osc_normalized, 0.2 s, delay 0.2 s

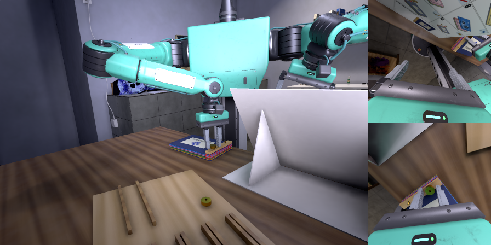R 318 -45 54, 1 0 -100, 55 -84 0, 34. L 343 218 206, -40 -23 -89, -20 -92 33, 110. Base. Camera 1034 52 312, -94 -27 -23, -26 96 -7

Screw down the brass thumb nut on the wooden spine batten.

[-0.002, 0.000, -0.004, -0.003, 0.000, -0.381, 0.69, 0.000, 0.000, 0.000, 0.000, 0.000, 0.000, -1.00, 0.000, 0.000, 0.000]
